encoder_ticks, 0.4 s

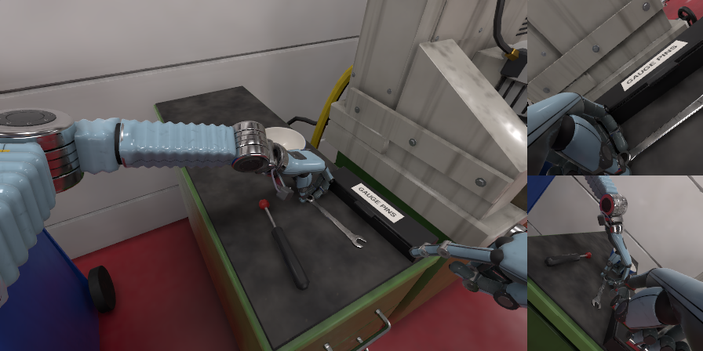R joints -5 69 21 138 86 -55 -14, 412 -202 110, 12 1 -99, 64 76 9, 0, tips 34 119 86, 32 167 127, 6 63 69, -9 58 63, -21 58 57. L joints 76 59 -74 101 56 -37 35, 623 52 17, -2 2 -100, -79 61 3, 13, tips 16 -71 128, 25 -105 127, 7 -96 128, -9 -63 71, -21 -60 63. Torso joints 281. Camera 165 25 464, 72 22 -66, 30 -96 0
1996,2836,2282,3623,3030,1425,1891,0,34,119,86,32,167,127,6,63,69,-9,58,63,-21,58,57,2908,2719,1210,3193,2683,1631,2446,13,16,-71,128,25,-105,127,7,-96,128,-9,-63,71,-21,-60,63,281

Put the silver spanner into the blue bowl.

1997,2837,2282,3623,3031,1425,1891,0,34,119,86,32,166,128,6,62,69,-10,58,63,-21,58,57,2906,2718,1208,3191,2680,1632,2446,0,16,-79,126,24,-101,126,7,-94,125,-9,-62,67,-20,-60,59,281
